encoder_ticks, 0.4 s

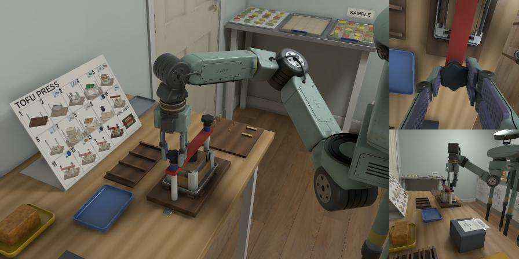R joints 52 114 -73 106 -62 99 139, 657 56 177, 0 0 -100, -98 -19 0, 35. Torso joints 600. Base. Camera 235 795 802, 37 -76 -54, -89 -45 1
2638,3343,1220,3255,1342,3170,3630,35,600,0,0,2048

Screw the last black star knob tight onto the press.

2645,3367,1204,3255,1359,3148,3787,47,600,0,0,2048
